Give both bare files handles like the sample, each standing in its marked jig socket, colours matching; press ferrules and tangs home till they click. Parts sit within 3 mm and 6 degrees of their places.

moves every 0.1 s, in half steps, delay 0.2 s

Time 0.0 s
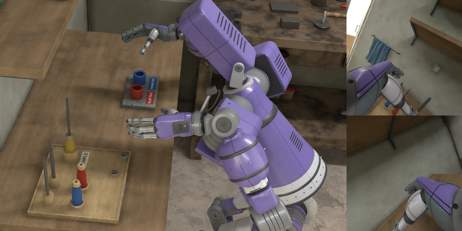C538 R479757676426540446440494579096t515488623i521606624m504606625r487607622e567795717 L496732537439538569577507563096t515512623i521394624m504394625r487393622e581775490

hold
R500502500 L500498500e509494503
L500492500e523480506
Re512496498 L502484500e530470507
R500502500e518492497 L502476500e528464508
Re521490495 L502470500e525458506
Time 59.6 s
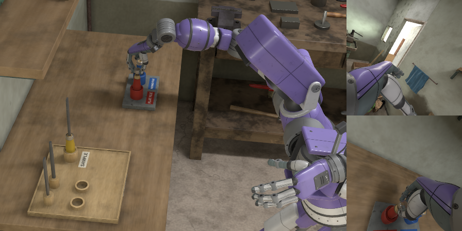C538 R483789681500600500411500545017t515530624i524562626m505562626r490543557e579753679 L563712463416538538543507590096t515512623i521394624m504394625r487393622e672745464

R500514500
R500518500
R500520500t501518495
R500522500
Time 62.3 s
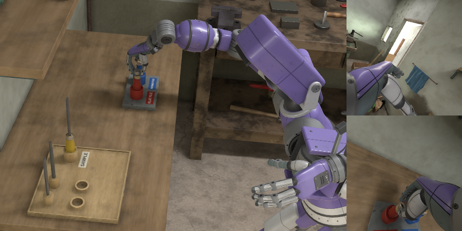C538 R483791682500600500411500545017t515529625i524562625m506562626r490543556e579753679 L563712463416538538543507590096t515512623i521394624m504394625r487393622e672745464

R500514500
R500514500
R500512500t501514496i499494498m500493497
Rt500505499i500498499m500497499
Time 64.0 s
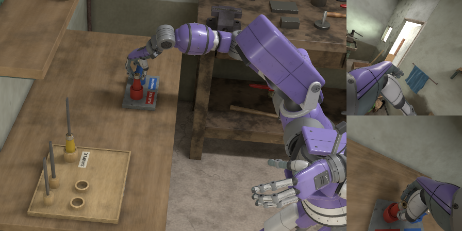C538 R483795681500600500411500545030t515524625i523569625m506569625r490541565e580754679 L563712463416538538543507590096t515512623i521394624m504394625r487393622e672745464

hold
R500498500
hold
hold
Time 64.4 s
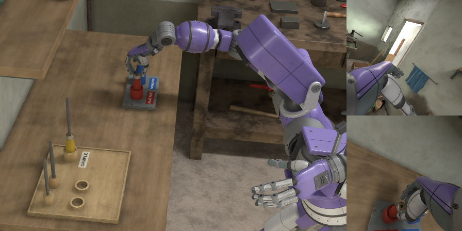C538 R483792681500600500411500545030t515524625i523569625m506569625r490540566e580754679 L563712463416538538543507590096t515512623i521394624m504394625r487393622e672745464

hold
Rt500507499i500495500m500496500
hold
Ri500495500m500496500
Rt500504500i500495500m500496500
Ri500495500m500496500
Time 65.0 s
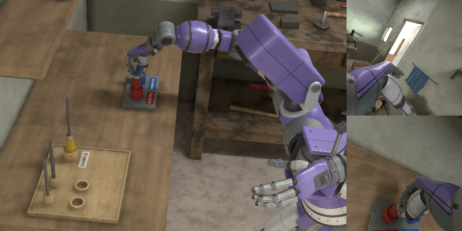C538 R483792682500600500411500545021t515530624i523565625m506565625r490540566e580754679 L563712463416538538543507590096t515512623i521394624m504394625r487393622e672745464

Rt500498500i500500499m500495500
Rt501501500i500498500m501500500
Rt501509498i500495499m500498499r500500499
Rr500500498
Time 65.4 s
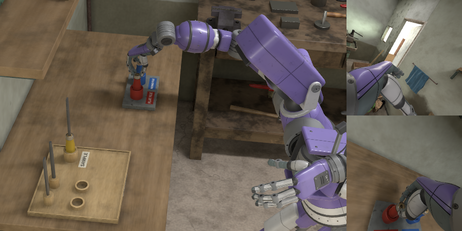C538 R483792681500600500411500545018t514529625i524563625m506561625r490540566e580754679 L563712463416538538543507590096t515512623i521394624m504394625r487393622e672745464

Rm500497499r500500497
Ri499496499r500500497
Rt501504499m500497499
Rt501505499i499497499r500501498
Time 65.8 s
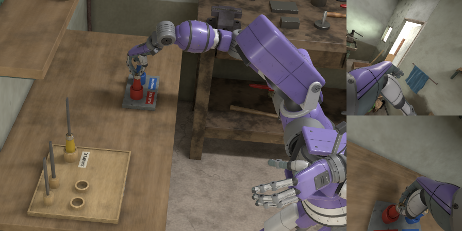C538 R483791681500600500411500545010t515536623i524559625m506561625r490540564e580753679 L563712462416538538543507590096t515512623i521394624m504394625r487393622e672745464

R500506500t501507498i499497499m500496498
R500512500t501508498i499496499
R500518500t501509497m500495498r500500499
R500526500
R500532500t502511496i499495498m500494497r500500498
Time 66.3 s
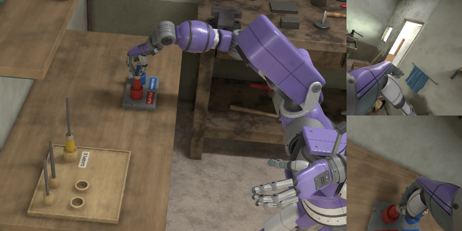C538 R483791681499600500411499545008t515536623i523557625m506561625r490541561e580754679 L564712462416538538543507590096t515512623i521394624m504394625r487393622e672745464

R500536500
R500538500t502513496i499494498m499493497r500501498
Rt503514495m499492497
R500532500
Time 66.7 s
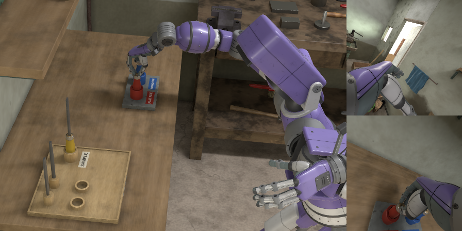C538 R483792681498600500411498546008t514536623i523557625m506561625r490541559e580754679 L564712462416538538543507590096t515512623i521394624m504394625r487393622e672745464

R500524502t503516494i499492497m500491496r500500499
R500512500t503517494
R500500500t504518493m500490496
R500490500t504520493i498491497r500501499
R500482500
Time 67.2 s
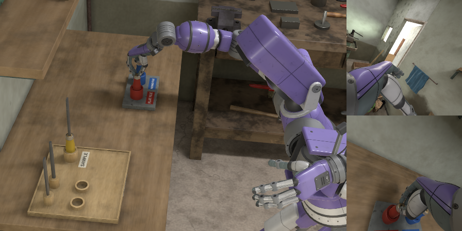C538 R483792681499600500411499545008t514536623i523557624m506561625r490542558e580754679 L564712462416538538543507590096t515512623i521394624m504394625r487393622e672745464

R500482500
hold
hold
hold
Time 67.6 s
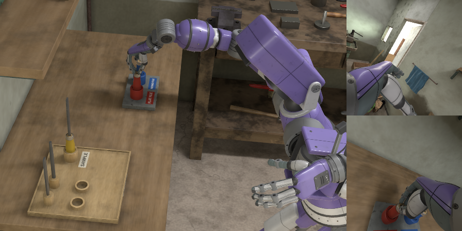C538 R483789681500600500411500545008t514537623i523557625m506561625r490543557e579753679 L563712462416538538543507590096t515512623i521394624m504394625r487393622e672745464

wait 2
R500504500
R500510500
R500512500
R500512500t503519492r500500499
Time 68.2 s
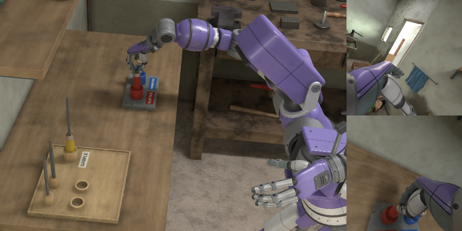C538 R483789681500600500411500545008t514537623i523557625m506561625r490543557e579753679 L563712463416538538543507590096t515512623i521394624m504394625r487393622e672745464

R500510500t503512495i499496498m499494497r500499501
Rt502497499i500506500m500503499r500498506
R502504500t501487501i500512500m500509500
Rt500485502i501513501m500510501r500499506
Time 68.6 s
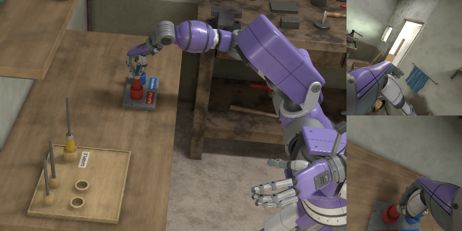C538 R483791681500600500411500545008t514537623i523557625m506561625r490543556e579754679 L563712463416538538543507590096t515512623i521394624m504394625r487393622e672745464

Rt500485502m500507501r500499505
Rt500489501i500503500m500502500
Rt500498500
Rt500502500
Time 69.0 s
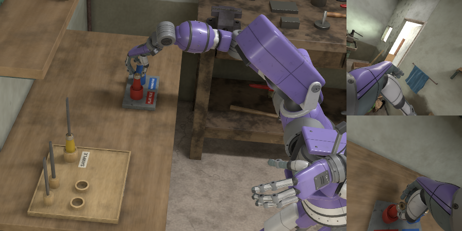C538 R483792681500600500411500545033t515523625i524570625m506571626r490541564e580754679 L563712463416538538543507590096t515512623i521394624m504394625r487393622e672745464

Rt500504500
hold
hold
hold
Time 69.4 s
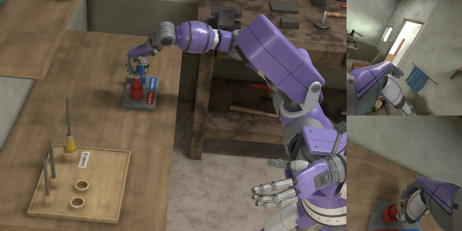C538 R483792681500600500411500545034t515522625i524571625m506571625r490540566e580754679 L563712463416538538543507590096t515512623i521394624m504394625r487393622e672745464

hold
R500498500
R500488500
R500476500498500500500t500503500i500498500m500497500
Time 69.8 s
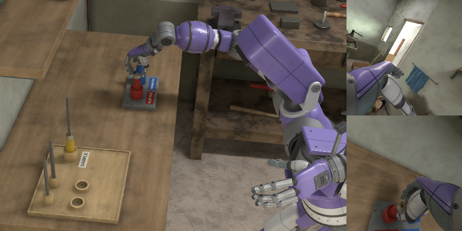C538 R483792681500600500411500545033t515523625i523571625m506571625r490540566e580754679 L563712463416538538543507590096t515512623i521394624m504394625r487393622e672745464

R499458494491502506500t500504499i500499500m500499500
R496444486482504511500t501511497i500496499m500495498r500500498
R493436469474506514500t500502500i500500501m500499500r499500500
R488436449468506517500t500508498i500496499m500496499r500500499
